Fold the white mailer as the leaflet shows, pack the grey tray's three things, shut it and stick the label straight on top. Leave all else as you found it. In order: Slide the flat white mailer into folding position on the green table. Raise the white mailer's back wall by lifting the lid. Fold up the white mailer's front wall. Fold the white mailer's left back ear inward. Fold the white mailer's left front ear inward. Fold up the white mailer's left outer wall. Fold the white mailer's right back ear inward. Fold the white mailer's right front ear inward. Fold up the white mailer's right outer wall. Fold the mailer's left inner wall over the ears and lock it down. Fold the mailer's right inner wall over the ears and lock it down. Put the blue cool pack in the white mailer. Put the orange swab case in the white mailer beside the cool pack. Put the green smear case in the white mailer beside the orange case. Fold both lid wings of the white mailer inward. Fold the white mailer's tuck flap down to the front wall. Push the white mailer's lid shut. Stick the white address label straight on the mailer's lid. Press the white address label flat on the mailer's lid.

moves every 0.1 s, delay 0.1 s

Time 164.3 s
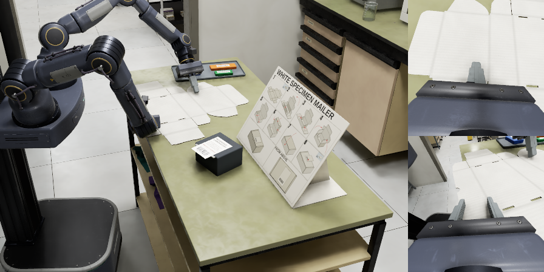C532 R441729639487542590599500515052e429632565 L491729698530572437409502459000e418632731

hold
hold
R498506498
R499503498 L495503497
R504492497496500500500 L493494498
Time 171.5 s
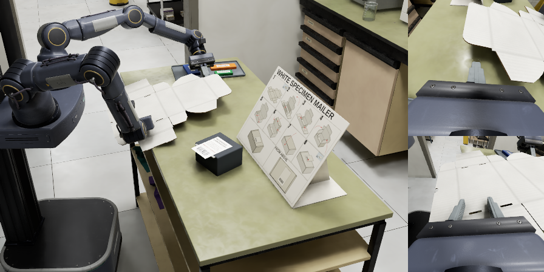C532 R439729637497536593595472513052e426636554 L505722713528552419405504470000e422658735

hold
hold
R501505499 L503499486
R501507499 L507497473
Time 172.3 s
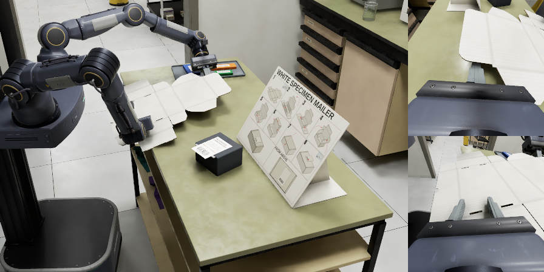C532 R439729637495536593596477514052e427636556 L507718701525552418403507475000e424652731

R504512498491501515500 L484459490502515493500
R504512498490501515500 L480457491502516492500
R502512497492501511500 L476457491501516492500
L472460490501517492500
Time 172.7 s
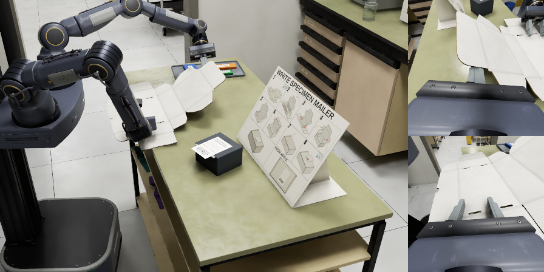C532 R440729638487540591599497515052e429633563 L500701697513553416402518496000e421639731

R499512497 L469465485500517492500
L466471480500516492500
L464480475500514494500
L464488470500513497500
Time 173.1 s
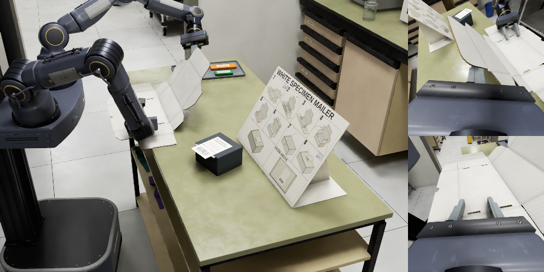C532 R440729637487540591599499515052e429633563 L487688691500552415406529518000e415625731

L463497466500512500500
L463504465500510502500
L464511466500507503500
L467515468501505503500
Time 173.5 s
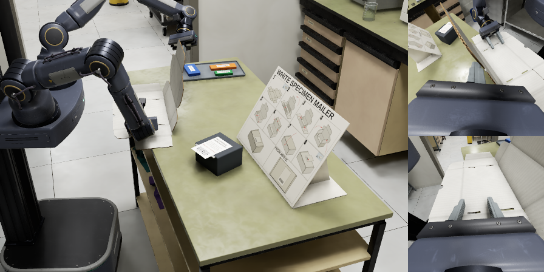C532 R440729637487540591599499515052e429633563 L472687678487552416410530533000e412618728

L469519468502502503500
L472523468502499503500
L474526471502496502500
L475529475503495500500
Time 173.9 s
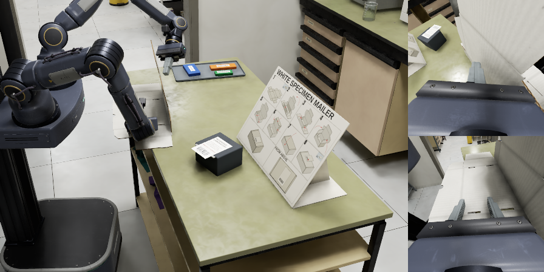C532 R440729637487540591599500515052e429633563 L460696665483554417410525535000e411615726

L474530480503496499500
L473531486503497499500
L474531490503499499500
L479528493503500498500
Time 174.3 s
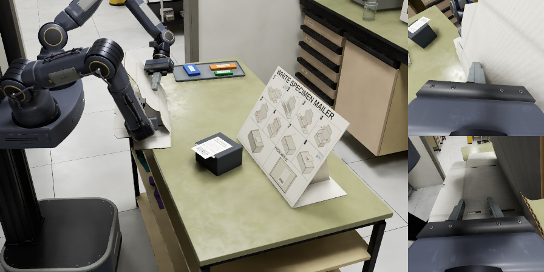C532 R440729637487540591599500515052e429633563 L449709657487557419408524531000e411616727

L487517498
L493508502
L496503505
L496502507
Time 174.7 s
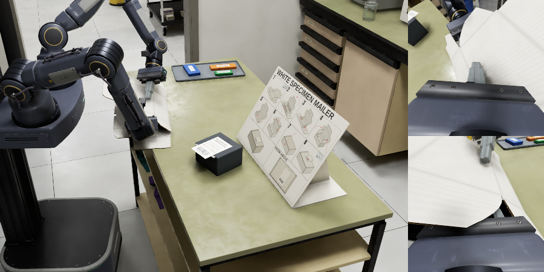C532 R440729637487540591599500515052e429633563 L445715656488559420409525532000e412618728

L496502509
L496502510501501501500
L497501510
L497501510
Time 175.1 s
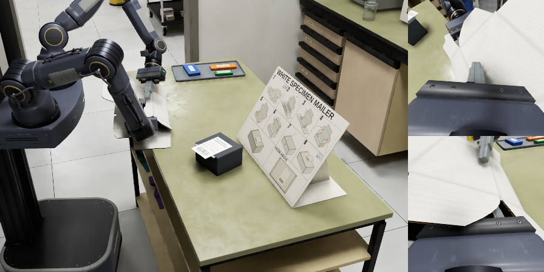C532 R440729637487539591599500515052e429633563 L444715658488558419409525532000e411617729

L497502510
L497502510
L497502510
L497501510
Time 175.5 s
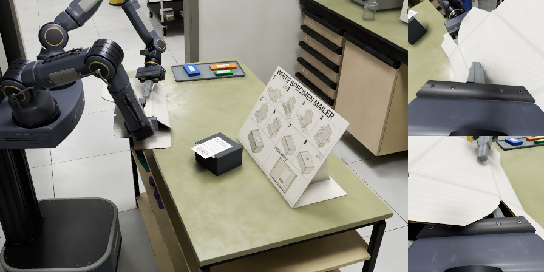C532 R440729637487539591599500515052e429633563 L443715660488558419409525532000e410617730

L498501508
hold
hold
hold
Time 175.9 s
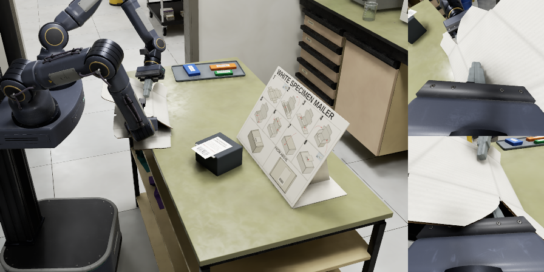C532 R440729637487539591599500515052e429633563 L442715662488558420409525532000e409617731

hold
L508492501501506501500
L517484499500512501500
L525480497499512501500
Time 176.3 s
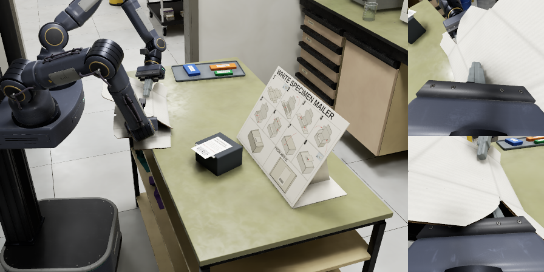C532 R440729637487540591599500515052e429633563 L444713662483558420410524537000e411617728

L526480498499508501500
L526480500499504501500
L526479502498501501500
L526478504497501501500
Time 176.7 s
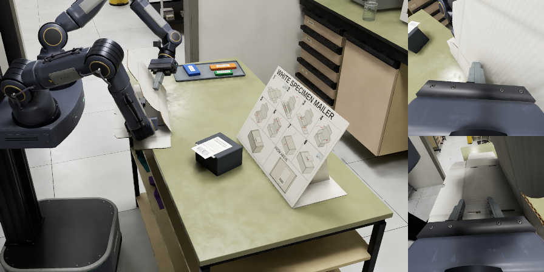C532 R440729637487540591599500515052e429633563 L455705661474557422414524546000e415619723

L525477505497501500500
L525478506498502500500
L525479508498502499500
L526481510498500499500
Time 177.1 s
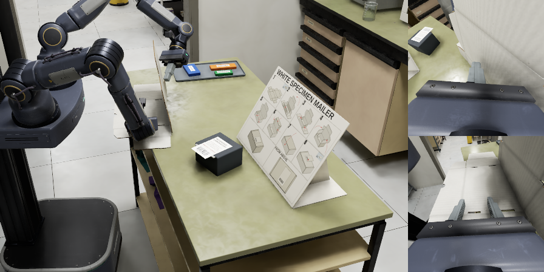C532 R440729637487540591599500515052e429633563 L466695664472554420415525547000e418622722

L526483511498497499500
L528486513498493498500
L529490516499490497500
L529492519500488497500
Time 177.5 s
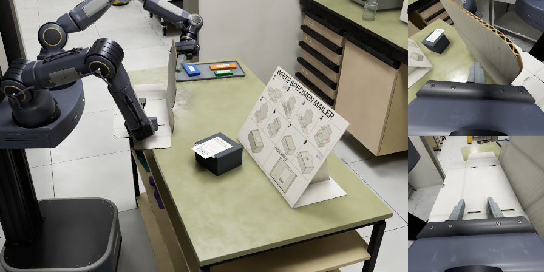C532 R440729637487540591599500515052e429633563 L478689669478552418413528541000e420625722

L528493522500487497500
L522494529500488498500
L517496538500490498500
R499510498 L511497546500493499500
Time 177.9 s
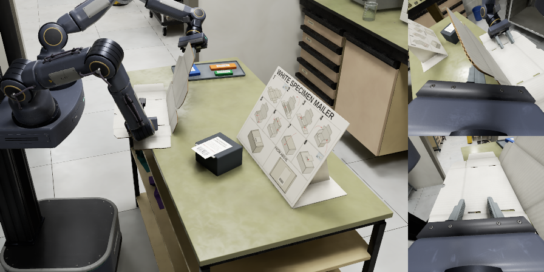C532 R440729637487540591599500515052e429633563 L488686680494553415408531526000e419627726

R499508498 L506499550500494499500
R499506498 L499503549502492501500
R499505498 L493507542505489504500
R499504498 L486514535508485507500
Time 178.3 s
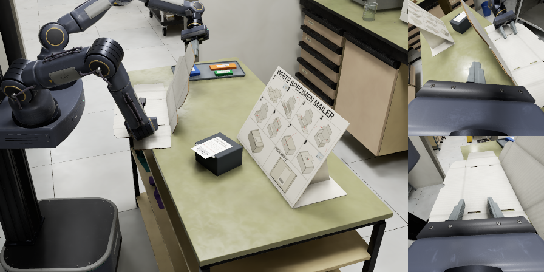C532 R440729637487541590599500514052e429632563 L490687700503554416406530516000e415629733

L480520529510481509500
L475524525512477511500
L473525522513476511500
L471527521513476512500
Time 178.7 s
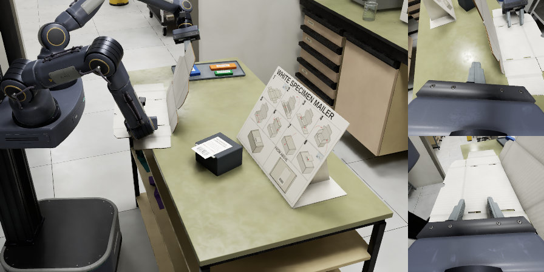C532 R440729637487542590599500515052e428631563 L482695712518567428402516491000e405616735

L471528520513477512500
L471530515511481510500
L471534509509485508500
L472538501506491505500
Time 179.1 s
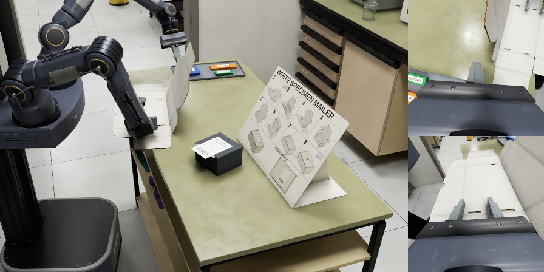C532 R440729637487542590599500515052e428631563 L470708720525581447407505463000e399608733

L475540496503495503500
L481540494
L486537495
L493525497
